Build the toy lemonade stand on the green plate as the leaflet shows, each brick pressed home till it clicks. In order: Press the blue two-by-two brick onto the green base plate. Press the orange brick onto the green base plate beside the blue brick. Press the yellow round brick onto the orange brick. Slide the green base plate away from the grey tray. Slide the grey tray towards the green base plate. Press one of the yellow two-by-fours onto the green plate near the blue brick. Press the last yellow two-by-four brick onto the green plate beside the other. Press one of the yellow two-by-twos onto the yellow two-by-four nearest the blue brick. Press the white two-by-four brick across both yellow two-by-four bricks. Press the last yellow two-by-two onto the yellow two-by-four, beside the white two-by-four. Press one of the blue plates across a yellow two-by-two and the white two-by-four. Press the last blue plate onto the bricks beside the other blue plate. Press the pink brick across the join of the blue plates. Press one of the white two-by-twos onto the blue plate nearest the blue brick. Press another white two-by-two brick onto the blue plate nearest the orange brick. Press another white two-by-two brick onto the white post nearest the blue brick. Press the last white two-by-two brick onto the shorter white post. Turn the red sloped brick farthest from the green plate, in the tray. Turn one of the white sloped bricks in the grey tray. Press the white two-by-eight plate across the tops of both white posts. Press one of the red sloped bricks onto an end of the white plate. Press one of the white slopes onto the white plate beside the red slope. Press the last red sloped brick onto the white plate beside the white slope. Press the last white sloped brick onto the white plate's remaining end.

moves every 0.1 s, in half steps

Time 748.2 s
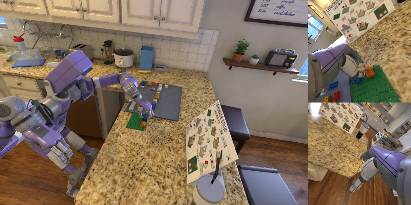C536 R417638350500600500596500472096t515488623i521606624m504606625r487607622e350643327 L499679455499600500401499515028t515475625i524432625m506432625r490460566e452645529

L507518493499500499500
L514534486
L514548486
L508552491
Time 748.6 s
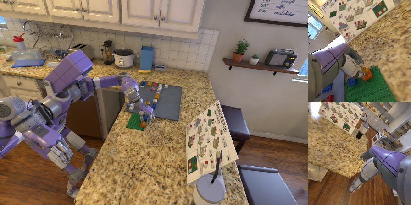C536 R417638349500600500596500472096t515488623i521606624m504606625r487607622e349643327 L501687452500600500401500515028t515475625i524432625m506432625r490460566e453649528

L504546496
L500534500
L501536501
L503536503t502500500
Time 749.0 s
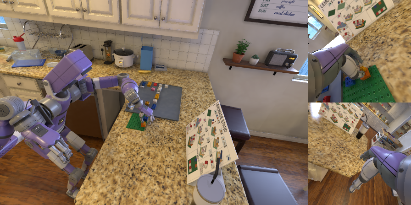C536 R416638350500600500596500472096t515488623i521606624m504606625r487607622e349643327 L501688452500600499401500515028t513475624i524432625m506432625r490460566e453651527

Lt503500501
hold
L503532503
L503520503503500497500t504500501
L501504501t504500501e500494500
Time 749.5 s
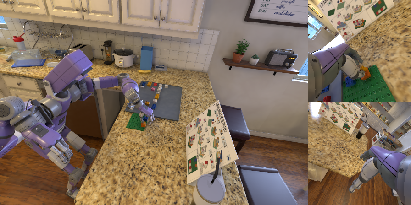C536 R417638350500600500596500472096t515488623i521606624m504606625r487607622e349643327 L501688452499600500401499515028t514475624i524432625m506432625r490460566e453651527

L499480504503498497500e499480501
L494456506t503500501
L486450511t499500500
L482464516501500499500
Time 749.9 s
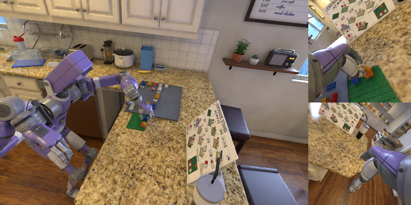C536 R417638349500600500596500472096t515488623i521606624m504606625r487607622e350643327 L499680454501600501401500514028t517475625i524432625m506432625r490460566e453646528

L489480511
hold
L500500500t499500500
hold
L501502499
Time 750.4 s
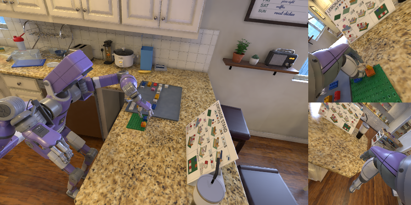C536 R417638350500600500596500472096t515488623i521606624m504606625r487607622e350643327 L498679455501600501401501514028t515475625i524432625m506432625r490460566e452645529

L511514491
L521530484499500501500
L520546483
L513554490
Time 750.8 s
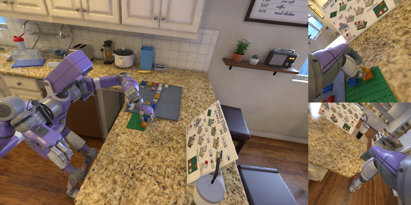C536 R417638349500600500596500472096t515488623i521606624m504606625r487607622e349643327 L502686452500600501401500514028t515475625i524432625m506432625r490460566e453648527

L507548496499500499500
L501536499
L499536501
L501536501501500501500t502499500
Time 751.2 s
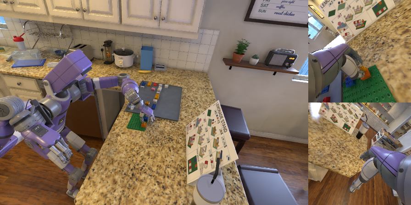C536 R416638350500600500596500472096t515488623i521606624m504606625r487607622e349643327 L502688451501600499401501515028t513475624i524432625m506432625r490460566e453651527

hold
Lt503499501
L501532501t504499501
L501518501e500498500
